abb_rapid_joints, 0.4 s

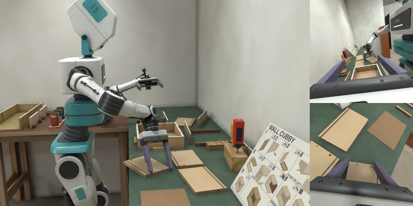R joints 69 61 -97 117 -134 94 123, 404 -388 27, 16 -48 -86, -87 -47 10, 96. L joints 12 51 5 96 -44 86 -74, 416 236 299, 7 -99 -7, -99 -7 -8, 128. Torso joints 387. Base. Camera 272 -1668 577, 9 98 -20, 100 -9 -2
T_ROB_R: MoveAbsJ [68.7,60.6,-97.2,117.1,-134.1,93.9,123.4], vmax, fine, tool0;
T_ROB_R: g_MoveTo 96.3;
T_ROB_L: MoveAbsJ [12.4,51.2,5.0,95.7,-43.8,86.2,-74.3], vmax, fine, tool0;
T_ROB_L: g_MoveTo 128.0;
Set_torso [386.6];
Set_base [0.0,0.0,0.0];

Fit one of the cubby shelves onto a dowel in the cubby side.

T_ROB_R: MoveAbsJ [70.1,65.2,-101.3,122.3,-142.0,83.9,107.3], vmax, fine, tool0;
T_ROB_R: g_MoveTo 56.3;
T_ROB_L: MoveAbsJ [12.3,51.1,5.0,95.6,-43.9,86.2,-74.5], vmax, fine, tool0;
Set_torso [388.5];
Set_base [-0.1,0.0,0.0];
